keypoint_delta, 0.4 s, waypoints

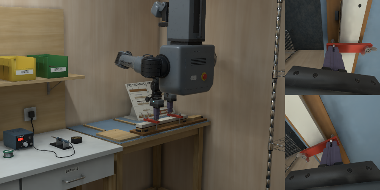R 203 585 2914, 0 100 0, -50 0 87, 3. L 99 584 2678, 1 100 0, -57 0 82, 3. Base. Camera 1588, 0 16 99, 100 -1 0

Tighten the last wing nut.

R499500500489500501511500498 L500500501511500498489500499 B500500500
